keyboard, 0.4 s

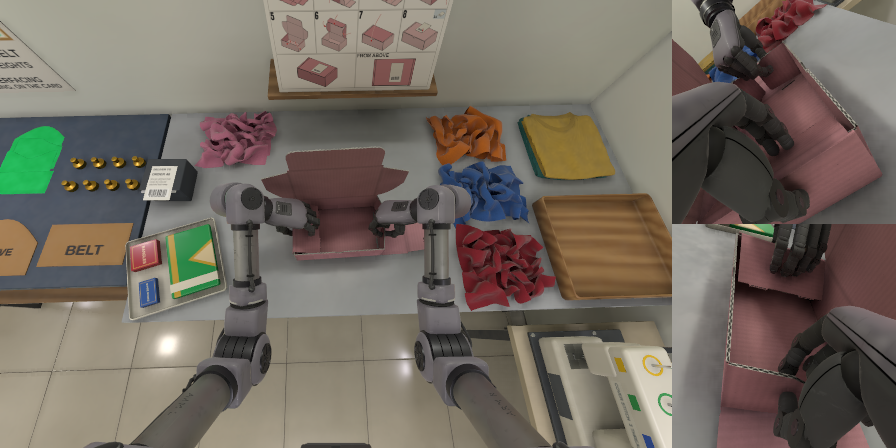R 131 728 251, -12 97 -21, -93 -4 38, 0, tips 12 38 108, 21 49 110, 5 46 61, -12 43 56, -28 39 49. L -99 707 253, 12 99 0, -99 12 -6, 42, tips 15 -20 124, 23 -75 125, 5 -80 125, -13 -76 122, -34 -76 109. Base. Head 0 69. Camera 1571, 0 93 36, 100 0 0

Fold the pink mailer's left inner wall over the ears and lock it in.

L> a4 f14 s1 j3 x11 thumb -1 4 1 index 1 0 0 middle 0 2 0 ring 0 5 0 little 1 5 0
